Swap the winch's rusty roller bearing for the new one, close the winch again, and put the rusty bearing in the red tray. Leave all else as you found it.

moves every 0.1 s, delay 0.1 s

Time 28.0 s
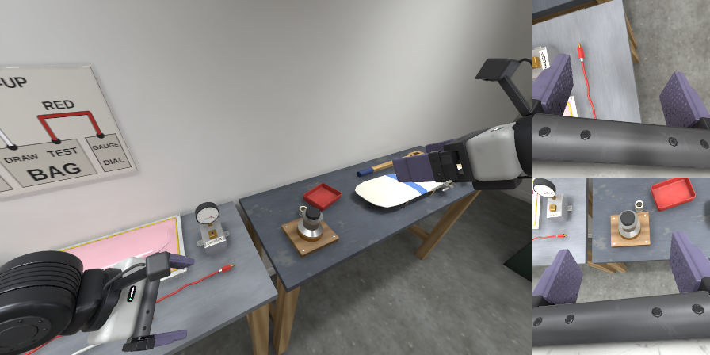C534 R565533322460558571586499550094e643562280 L465583290559574533512532406094e388598233 E475534

hold
B500498500
B500491500
B500482500
B501472499
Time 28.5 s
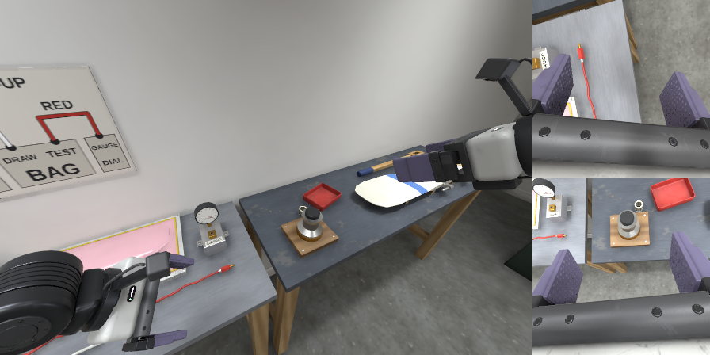C534 R565534322459558571586499550094e643562280 L464583290559574533512532406094e388598232 E475534

B501464499
B500456499
B500449499
B501444499
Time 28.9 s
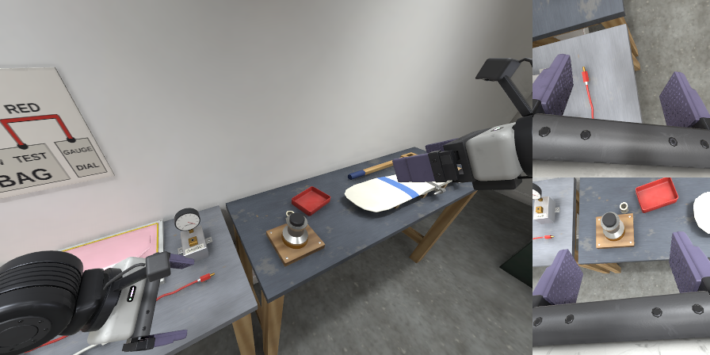C534 R565533322460558571586499550094e641562279 L465583290559574533512532406094e386598231 E475534

B502439499
B501434499
B501431499
B502430499
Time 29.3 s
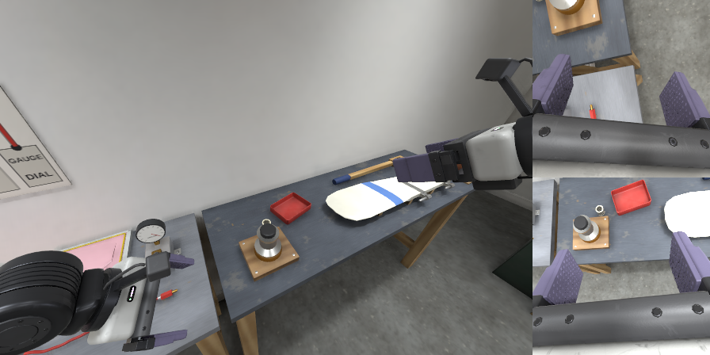C534 R565533322459558571586499550094e640562279 L465583291559574533512532406094e385598231 E475534

B501430499
B501431499
B502433499
B502436499
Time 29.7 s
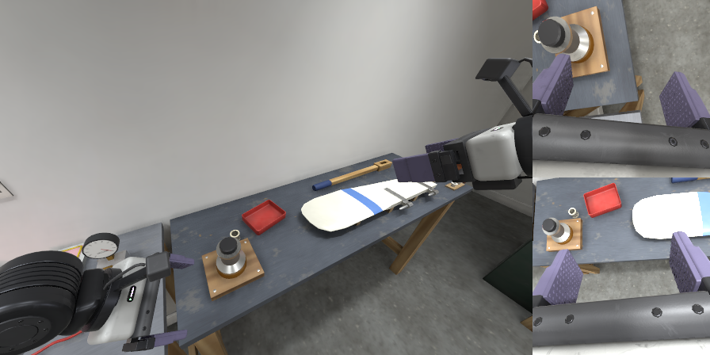C534 R565533322460558571586499550094e640562279 L465583290559574533512532406094e385598231 E475534

B501440499
B501446499
B501452499
B501459499
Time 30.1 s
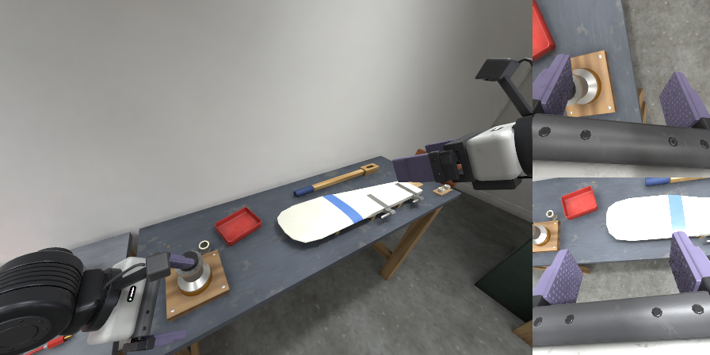C534 R565533322460558571586499550094e643562280 L465583291559574533512532406094e388598233 E475534

B501467500
B501475500
B500484500
hold
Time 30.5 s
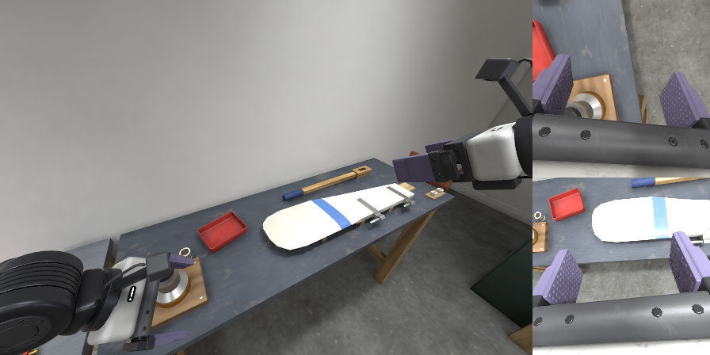C534 R565533322460558571586499550094e642562280 L465583291559574533512532406094e387598232 E475534

hold
hold
hold
hold
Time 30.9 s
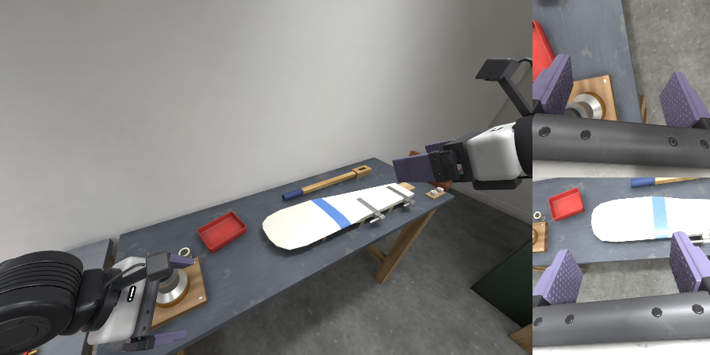C534 R565534322459558571586499550094e644562280 L464583290559574533512532406094e388598233 E475534

hold
hold
hold
E507503
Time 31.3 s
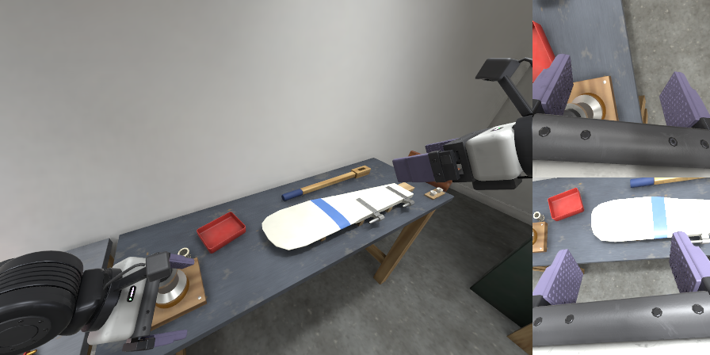C534 R565533322460558571586499550094e643562280 L465583290559574533512532406094e388598233 E475534

E528514
E561531
E594548
E617560
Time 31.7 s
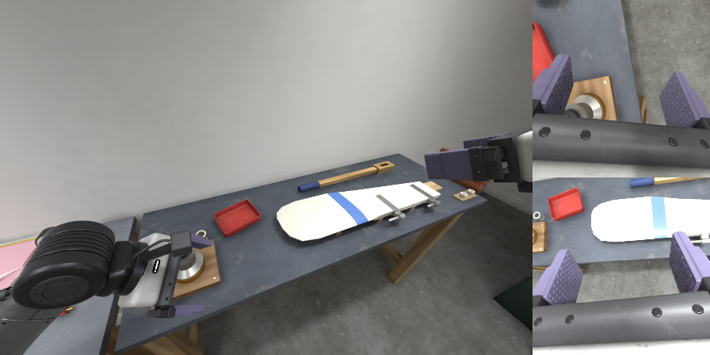C538 R578532313471558576593499537094e649561260 L474582296563574524498532405094e390597250 E484538

E625564
E616560
E590546
E554528
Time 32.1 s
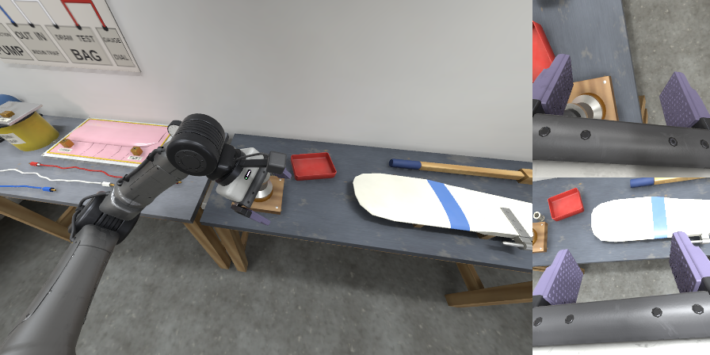C552 R606528274507558581600499492094e647557195 L506578305567574493456532416094e410593301 E510552

hold
hold
hold
hold
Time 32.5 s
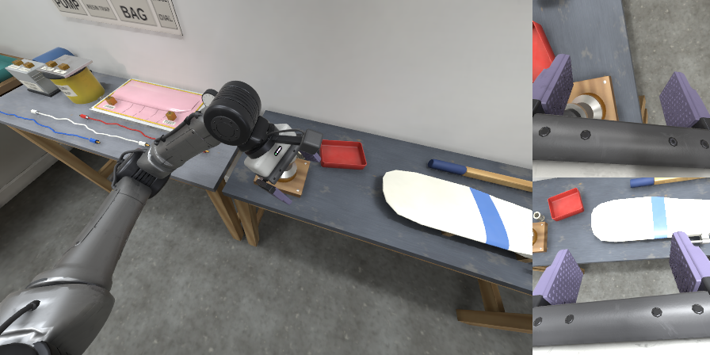C557 R612527256522558578596499473094e637555171 L519576305565574481441532425094e424591319 E521557

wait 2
R491505509500501502476 L491502510506505500462
R480511519500504506500 L482504519513511499500
R469516530501512516500 L477503524522519499500
R463517536501520526500 L478502524530527499500
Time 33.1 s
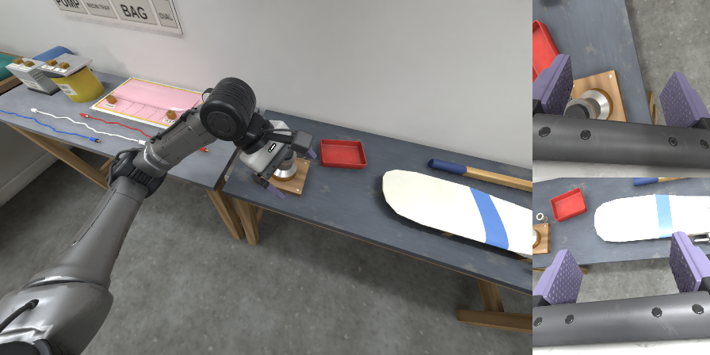C557 R608529259522559578596503471094e637554175 L515577309564575483436539434094e420591319 E521557

R464515535501525531500 L480502522534531500500
R468512530501528534500 L482502520534532501500
R470511528501530534500e491489550 L482501519533532502500
R470510528500531533500e489489548 L482500519533533503500
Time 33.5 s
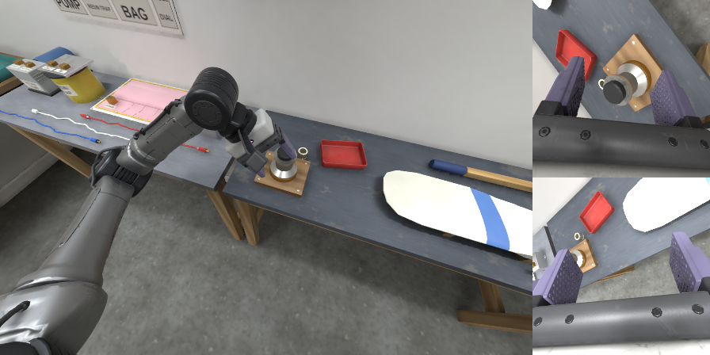C557 R593535274521567571570541442094e637551199 L506578318559581493419558490067e413588318 E521557

R469509528500532532500e487485542 L482500519533534504500
R469509528500533532500e485482536 L482500519532534506500
R470509527500534530500e483479532 L483501519531534507500
R470508527499535529500e481483535 L483500519530534508500
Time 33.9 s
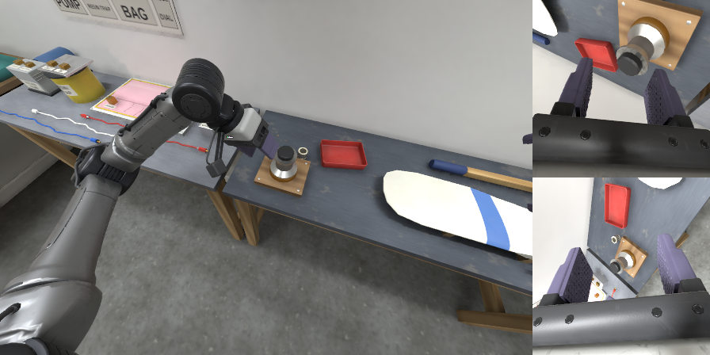C557 R580539286518576562511561422070e631544218 L499578327553584505428542555056e407585317 E521557

R470508528499536528500e480483533 L482500520529534510500
R470509528499537527500e478483531 L482500520529535511500
R470509528499538526500e476488533 L482501519529536512500
R470509527498539524500 L482501518528535514500
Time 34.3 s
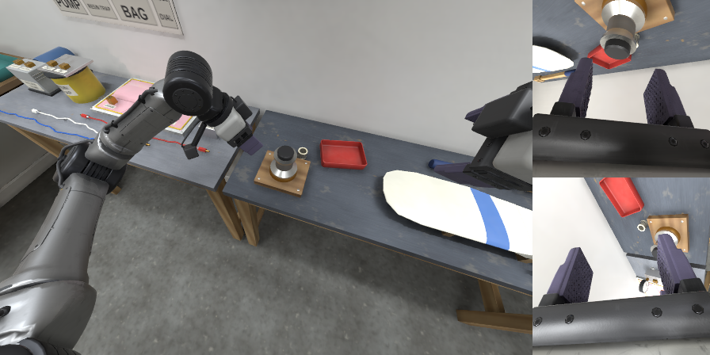C557 R567543298515584552446551433070e623537232 L491578335547586517465501594056e401582316 E521557

R470510527498539523500 L482500519527535515500
R470510528498540522500e473489527 L482500520526535516500
R470511527497540521500e472487524 L482501519525535517500
R471511526497541519500e471494526 L482502519525535518500
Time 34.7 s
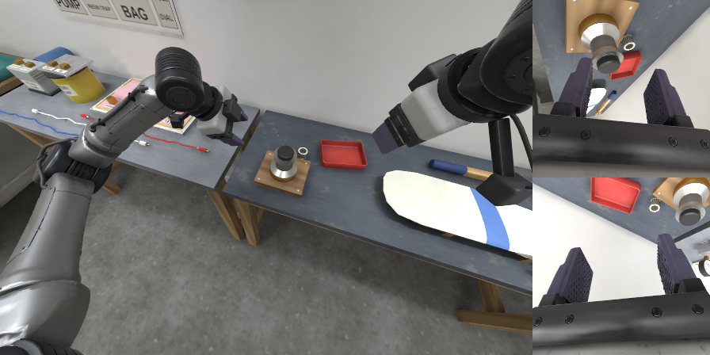C557 R554548310512591541405523478070e611534247 L483579344540587529520461590056e395578314 E521557

R471513527497542518500e469501529 L482503519524535520500
R470514527496542517500e468503528 L482503519524535521500
R471516526496542515500e467504526 L483503519523534522500
R472517525495543513500 L483505518522534523500
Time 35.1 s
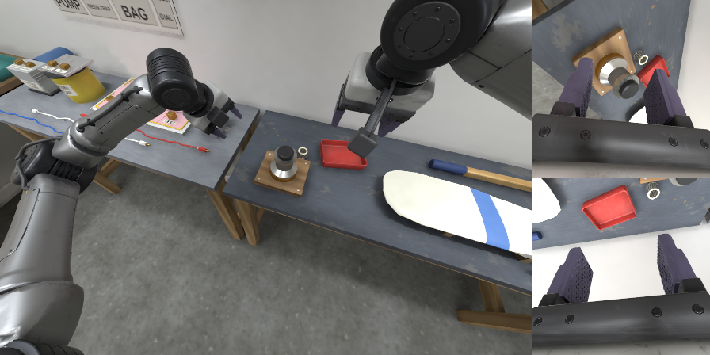C557 R541553322508595529408497538070e598533259 L476580352534585540572449548056e389576311 E521557

R473519524495544512500 L483507518521534525500
R474522524495544511500 L483510518520533526500
R475526523495543510500 L483516518518530525500
R477528521494543508500e468513517 L484522516516526522500
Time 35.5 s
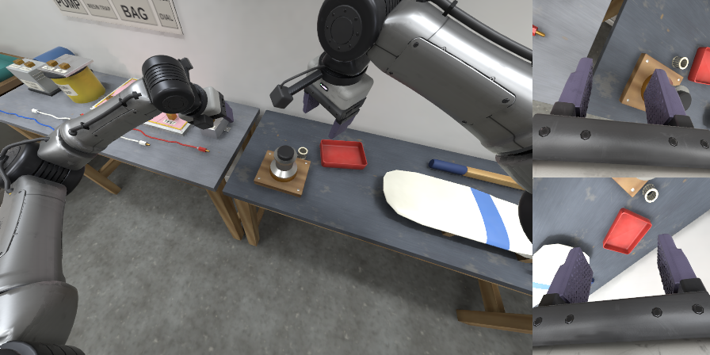C557 R530561333505599516452489587070e583536269 L468583360527581552596474491056e385574309 E521557

R478535519493544507500e469515515 L489521511510517514500
R480540516494543505500 L495516504504507506500
R485547513495535503500 L499509501
R490547509496525502500
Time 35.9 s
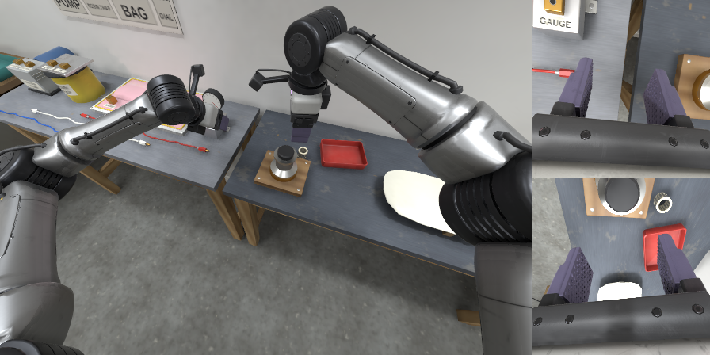C557 R520576341501600504515496599070e569543276 L464591365523578558593499464056e381575306 E521557

R495537505498513501500 L500500500500500500500
R499521502500505500500
R500509500
R501503500
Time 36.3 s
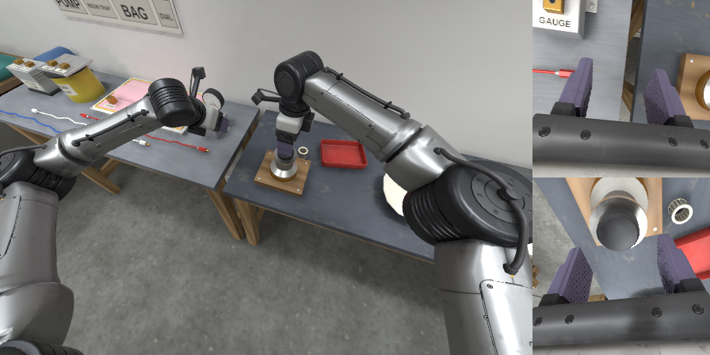C557 R517591344500600500538500592070e566552279 L463592365523578558593500463056e381575306 E521557

hold
hold
R498507500
R496514499
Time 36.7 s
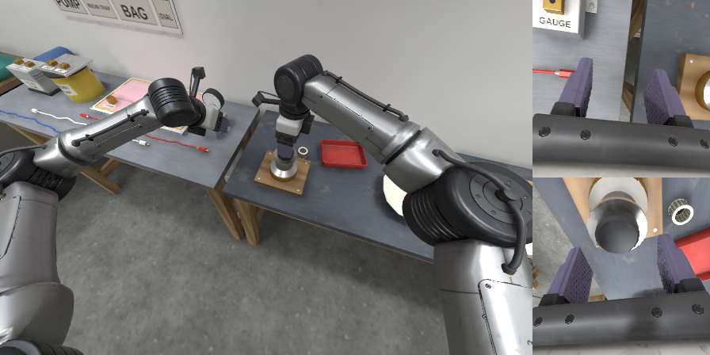C557 R517592343500600500538500592070e566553279 L463591365523578558593500463056e381575306 E521557

R496519499
R498518499500500500460
R499515500500500500460e501506500
R500509500500500500460e500500500
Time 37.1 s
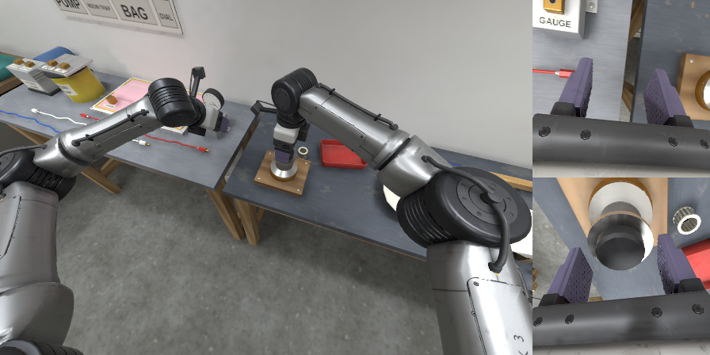C557 R516599343500600500538500592070e566557279 L463591365523578558593500463056e381575306 E521557

R500504500
R500501500500500500460
R500499500500500500460
R500499500500500500490
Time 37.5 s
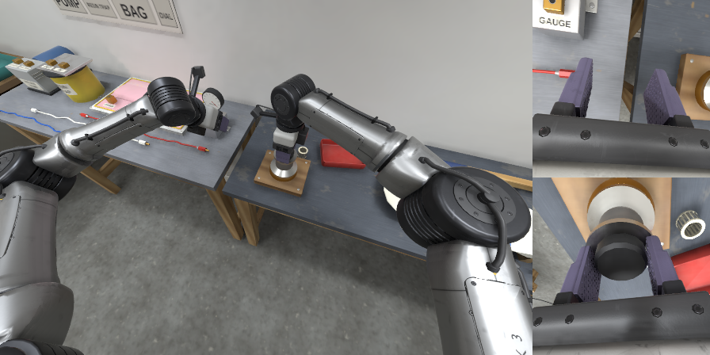C557 R516601343500600500538500592050e566557279 L463591365523578558593500463056e381575306 E521557

R500499500500500500490
R500499500500500500490
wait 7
R500498500
hold
hold
R500498500500477500500
R500498500500455501500
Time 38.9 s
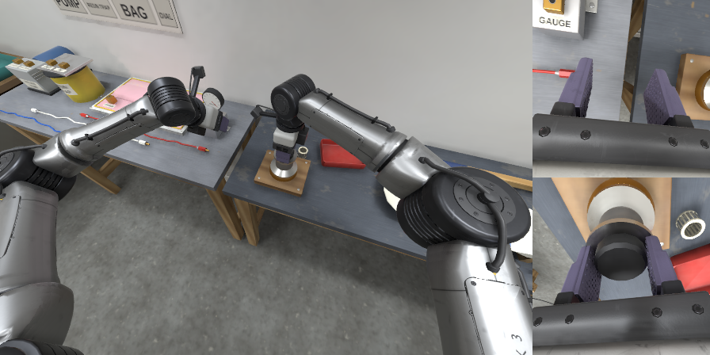C557 R516601343501600500538500592049e566557279 L463591365523578558593500463056e381575306 E521557

R500498500500446501500
R500498500500446500500e500498500
R500498500500446500500
R500499500500446500500
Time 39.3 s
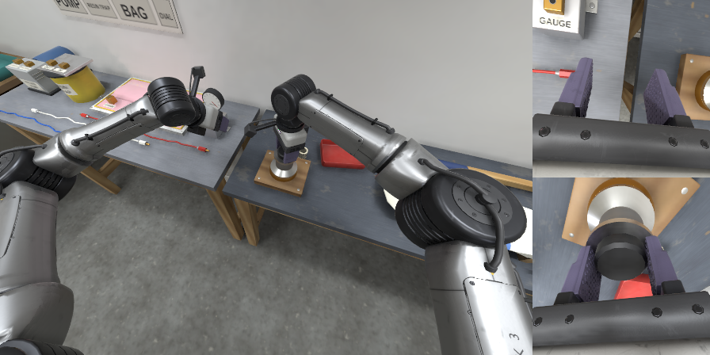C557 R516602343500600500459500591049e566558279 L463591365523578558593500463056e381575306 E521557

R500499499500446500500
R500499499499446500500e499498500
R500499499499446500500
R500499499500446500500
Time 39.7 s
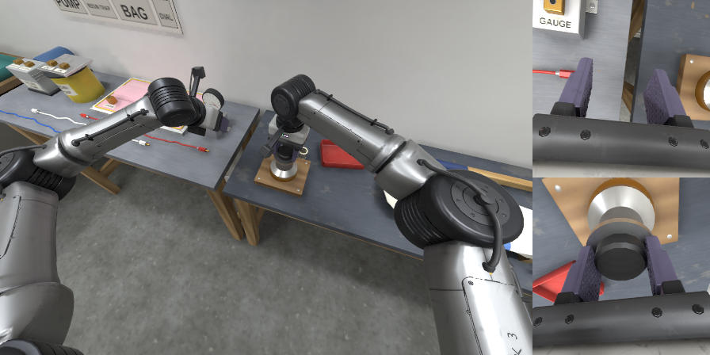C557 R516601343500600500410500543049e566558279 L463591365523578558593500463056e381575306 E521557

R501499499500447500500
R501499499499446500500
R501499499499446500500e499497500
R501499499500447500500
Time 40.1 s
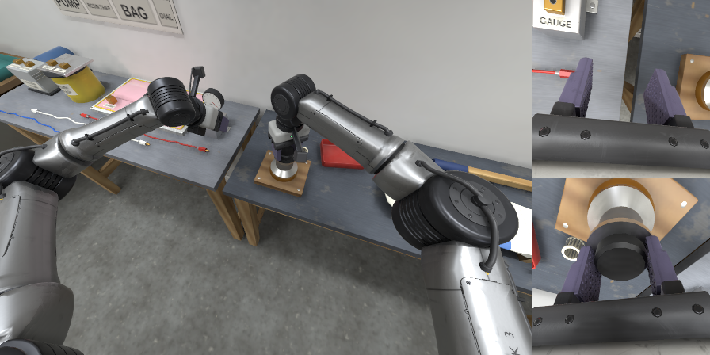C557 R516601343500600500407500464049e566559279 L463591365523578558593500463056e381575306 E521557

R501499499500447500500
R502499499500446500500
R502499499500446500500e500498501
R502499500500446499500
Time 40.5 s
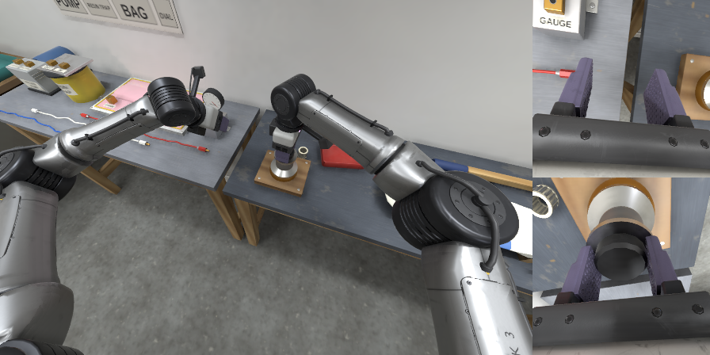C557 R515601343500600500470500405049e566559279 L463591365523578558593500463056e381575306 E521557

R502499500500446499500
R502499500500447500500
R502499500500447500500e501498500 L501500500
R502499500500446500500
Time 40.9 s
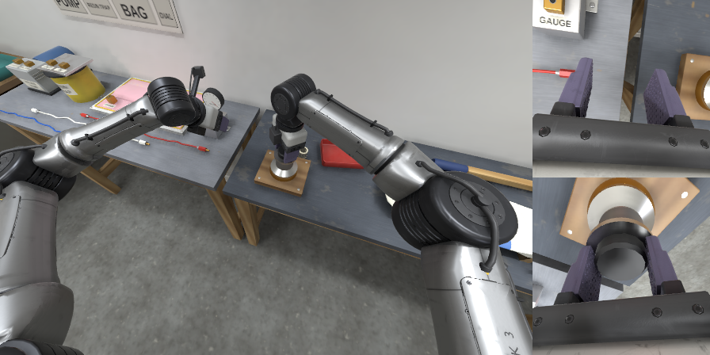C557 R515601343500600500547500412049e566560279 L463591365523578558593500463056e381575306 E521557

R502499501500446500500
R502500501500447500500
R502500501500446500500e500498500
R501500501500446500500
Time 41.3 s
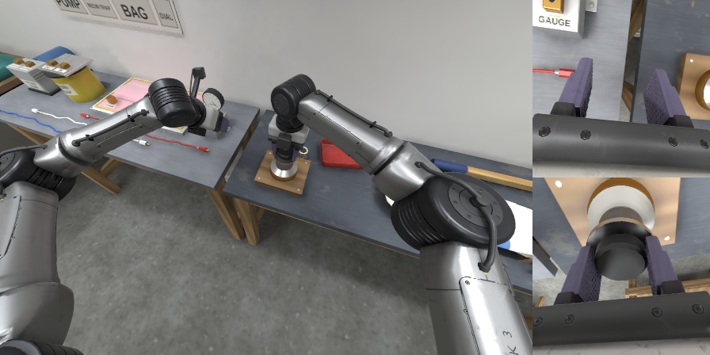C557 R516601343500600500596500472049e566560279 L464592365523578558593500463056e381575306 E521557

R501500501500447500500
R501500501500450500510
R501500501500468500508
hold
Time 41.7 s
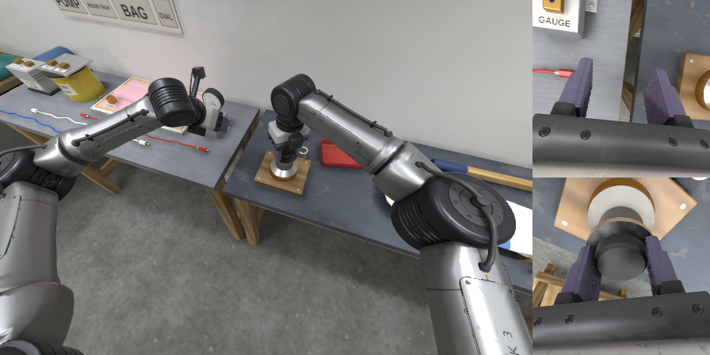C557 R516601343500600500589500545049e566560279 L464591365523578558593500463056e381575306 E521557

hold
hold
hold
hold
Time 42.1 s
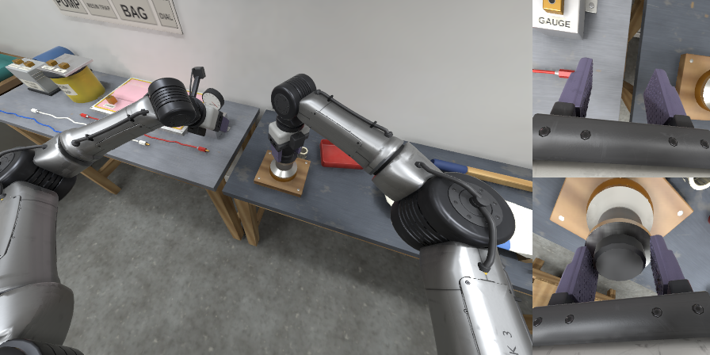C557 R516601343500600500588500548057e566560279 L464591365523578558593500463056e381575306 E521557

hold
hold
hold
R500501500
hold
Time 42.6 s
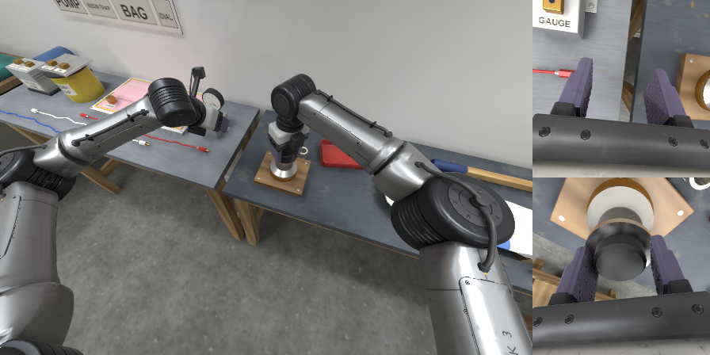C557 R516601343500600500588500548057e566560279 L464591365523578558593500463056e381575306 E521557

hold
hold
R500500500500521500500e499497501
R500500500500543500500
R500499500500552500500
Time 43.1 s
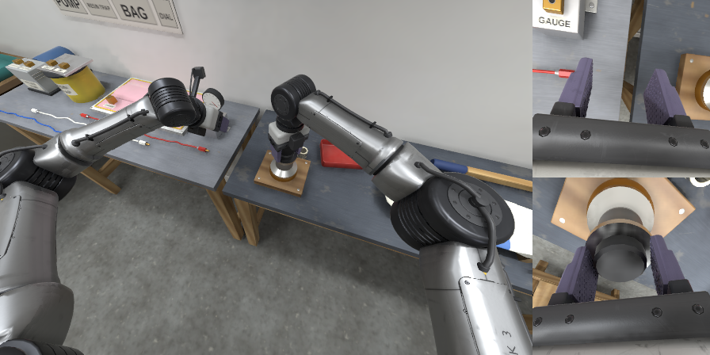C557 R516602343500600499593500538057e566560279 L464591365523578558593500463056e381575306 E521557

R500500500500553500500e500498500
R500500500500553500500
R500500500500553500500
R500500500500553499500
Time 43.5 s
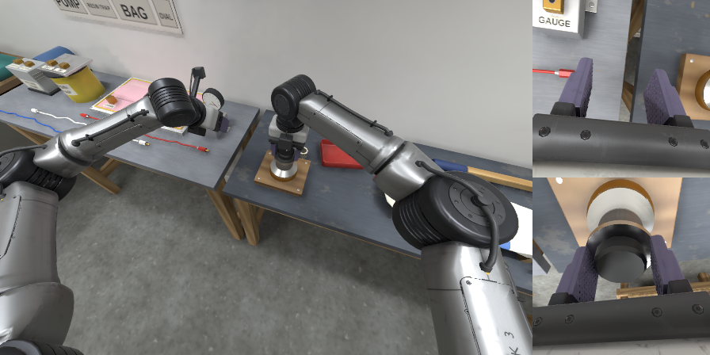C557 R516602343500600500596500471057e566560279 L464591365523578558593500463056e381575306 E521557

R500500500500553499500e499497500
R499500500500553500500
R500499500500552500500
R500500500500552500500
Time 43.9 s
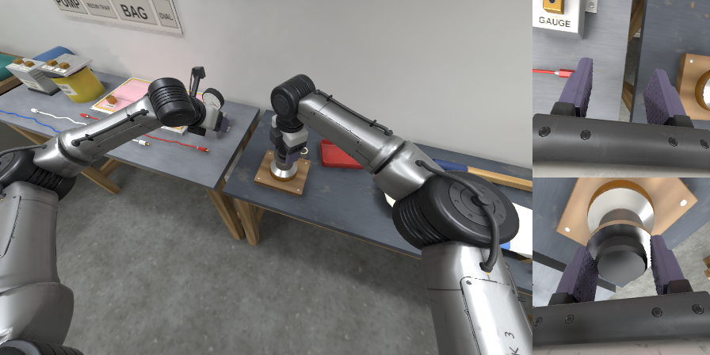C557 R516601343500600500546500411057e566559279 L464591365523578558593500463056e381575306 E521557

R500500500500553500500e500497500
R500500500500553500500
R501499500500553500500
R500500500500553500500
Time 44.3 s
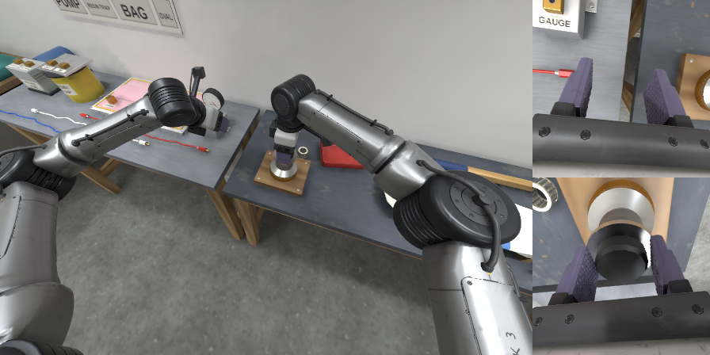C557 R516601343500600500461500408057e566559279 L464591365523578558593500463056e381575306 E521557

R500500500500552500500
R500500500500552500500e500496500
R500500500500552500500
R500500500500552500500
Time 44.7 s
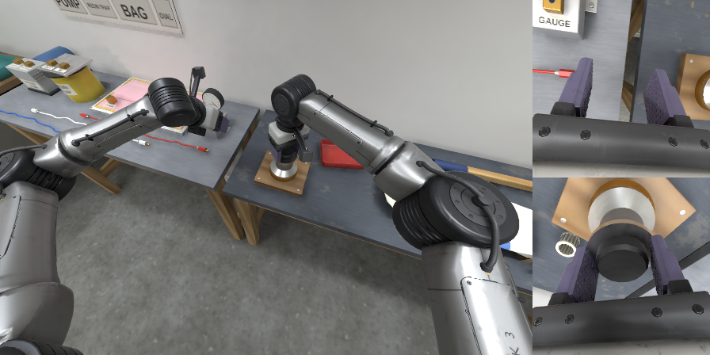C557 R516602343500600500407500462057e566559279 L464591365523578558593500463056e381575306 E521557

R500501500500553500500
R500500500500553500500
R500500500500553500500e500498500
R500500500500553500500
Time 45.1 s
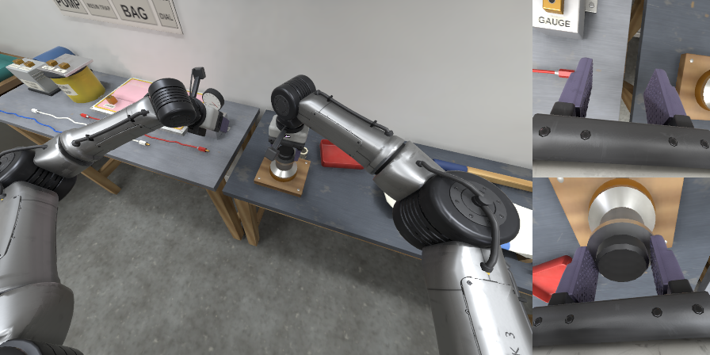C557 R516602343500600500404500529057e566559279 L464592365523578558593500463056e381575306 E521557

R500500500500549500500
R500500500500531500500
hold
hold
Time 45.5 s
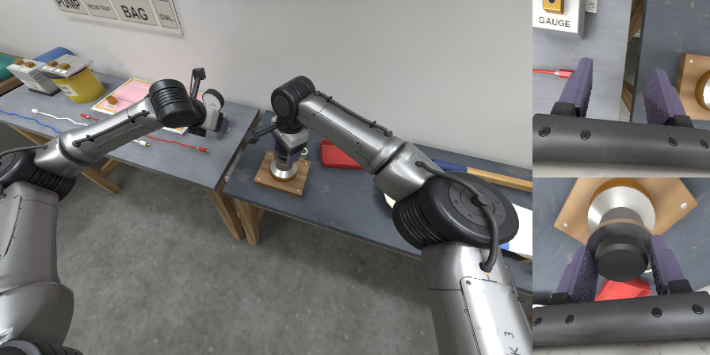C557 R516602343500600500451500587057e566560279 L464592365523578558593500463056e381576306 E521557

R500500500500500500460
R500500500500500500460e500497500
R500500500500500500460e500497500
R500500500500500500460e500499500
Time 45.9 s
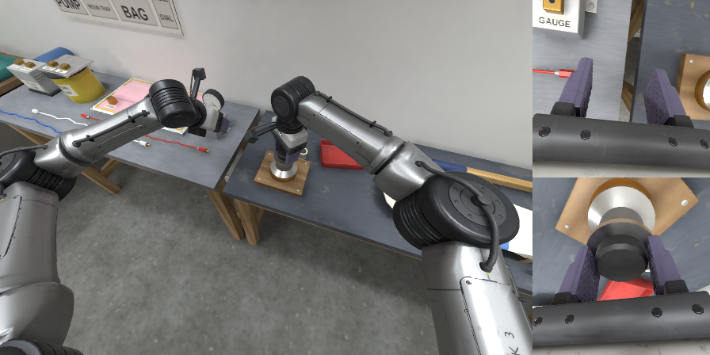C557 R516603343500600500452500588050e566560279 L464592365523578558593500463056e381576306 E521557

R500500500500500500490e499498500
R500500500500500500490e499498500
R500500500500496500490e500501500
R500500500500478500500e501502500
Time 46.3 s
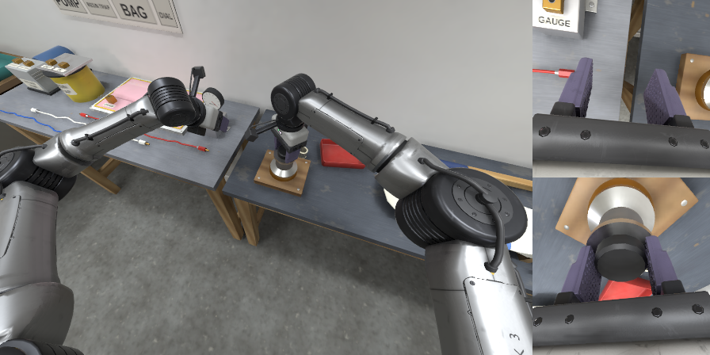C557 R516601343500600500452500587049e566557279 L464591365523578558593500463056e381575306 E521557

R500500500500459500500
R500500500500449500500
R500500499500447500500
R500500499500447500500e500497500
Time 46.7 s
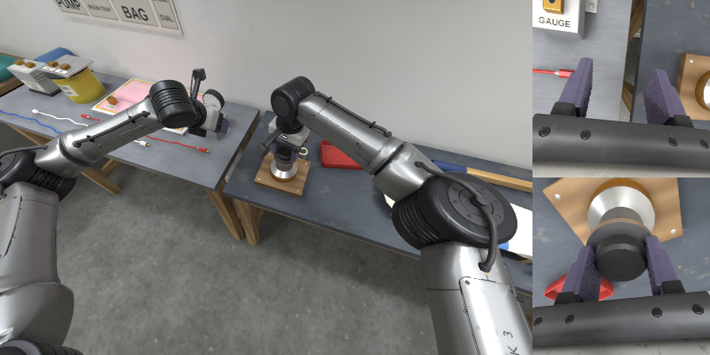C557 R516602343500600500410500544049e566560279 L464592365523578558593500463056e381576306 E521557

R500500499499447500500
R501500499500448500500
R501500499500447500500
R501500499499447500500
